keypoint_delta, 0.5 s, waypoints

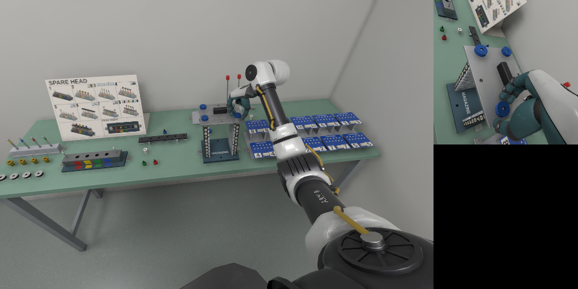R 84 471 629, -1 100 0, -77 0 64, 33, tips 15 22 124, 24 70 125, 6 71 125, -10 40 66, -21 39 60. Base. Head -28 45. Camera 713, 0 71 70, 100 0 0

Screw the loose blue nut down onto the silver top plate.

R500500501492500506507500493t500505500i500495500m500495500r500501500l500500500 B500500500
